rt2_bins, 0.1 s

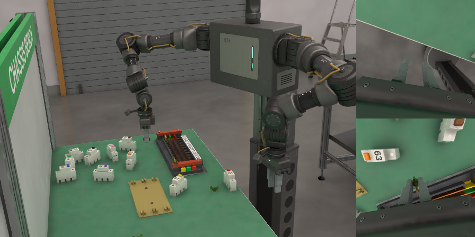R 380 -355 99, 1 0 -100, -60 -80 0, 14. L 351 381 142, 0 0 -100, -30 -95 0, 31. Base. Camera 1395 1198 895, -57 -74 -35, -78 63 -4

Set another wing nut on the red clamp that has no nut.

0 109 114 128 128 128 127 240 128 128 128 128 128 128 183 128 128 128
